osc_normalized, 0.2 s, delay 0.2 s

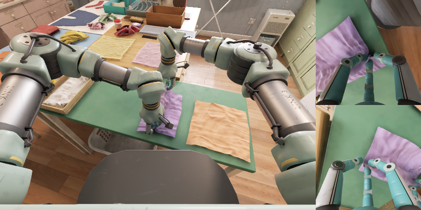R 602 -42 63, 0 0 -100, -96 30 0, 12, tips 0 -24 147, 8 3 146, -9 3 146. L 391 21 37, 0 -1 -100, -96 30 0, 11, tips 0 24 146, 9 -5 147, -7 -1 145. Base. Head 0 52. Camera 103 0 550, 62 0 -79, 0 -100 0

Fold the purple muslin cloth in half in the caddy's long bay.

[-0.002, 0.002, 0.035, 0.000, 0.000, 0.000, 1.00, 0.000, 0.000, 0.000, 0.000, 0.000, 0.000, 0.000, 0.000, 0.000, -0.003, 0.006, 0.076, 0.000, 0.000, 0.000, 1.00, 0.000, 0.000, 0.000, 0.000, 0.000, 0.000, 0.000, 0.000, 0.000, 0.000, 0.000, 0.000, 0.000, 0.000]
